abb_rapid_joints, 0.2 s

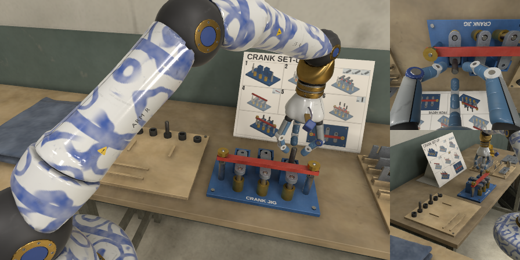R joints 38 46 -6 63 5 71 -104, 497 -386 127, 0 0 -100, 50 86 0, 33, tips 0 -25 147, 21 12 147, -21 12 147. Torso joints 512. Base. Camera -106 -269 537, 81 20 -54, 24 -97 0
MoveAbsJ [38.3,45.7,-6.0,63.4,4.6,71.4,-103.8], vmax, fine, tool0;
g_MoveTo 33.1;
Set_thumb [0.0,-25.2,146.9];
Set_index [21.0,12.2,146.7];
Set_middle [-20.9,12.1,146.8];
Set_torso [511.7];
Set_base [0.0,0.0,0.0];

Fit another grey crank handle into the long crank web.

MoveAbsJ [37.3,43.8,-6.0,63.0,4.3,73.8,-102.6], vmax, fine, tool0;
g_MoveTo 41.4;
Set_thumb [0.0,-28.6,146.6];
Set_index [24.5,14.5,146.9];
Set_middle [-24.2,14.6,146.7];
Set_base [-0.1,0.2,0.0];
